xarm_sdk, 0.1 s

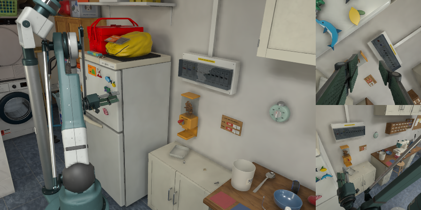R 602 605 1242, 98 -16 8, -16 -56 81, 58. Camera -298 -848 1845, 63 69 -37, 75 -67 3
arm.set_servo_cartesian([601.9, 604.8, 1241.8, 84.2, -35.5, 84.2])
arm.set_gripper_position(298)

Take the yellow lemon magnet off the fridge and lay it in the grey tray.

arm.set_servo_cartesian([600.7, 655.9, 1257.8, 82.3, -26.8, 88.7])
